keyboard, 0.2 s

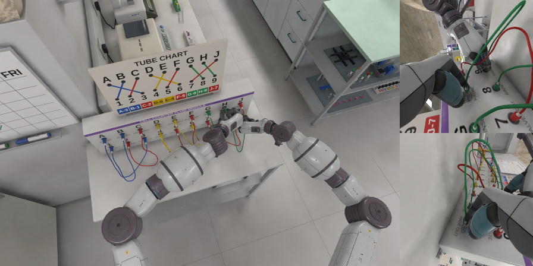R 209 1057 609, -29 47 83, -95 -5 -30, 0, tips 21 45 153, 24 73 155, 9 56 79. L 127 964 587, -23 47 85, -96 6 -29, 0, tips 22 -43 153, 24 -70 155, 9 -55 78. Base. Camera 2002, 0 90 44, 100 0 0

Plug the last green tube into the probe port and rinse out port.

R> w1 index 0 -1 0 L> a1 w1
